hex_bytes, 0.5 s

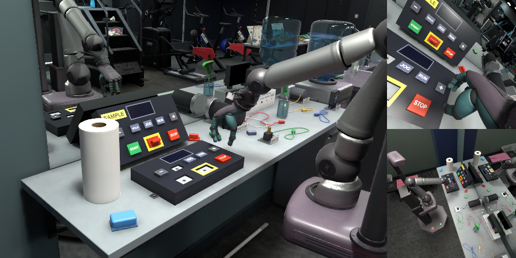R 122 435 1034, 4 100 -4, -70 6 71, 39, tips 15 21 124, 24 75 126, 6 74 126, -10 40 66, -22 39 59. Base. Camera 514, 2 36 93, 100 -5 0

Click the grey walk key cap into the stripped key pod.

2C29D67F97B481CA5E9E38008008007F37E97FA7FD7EF7FA800800800800800800800800800
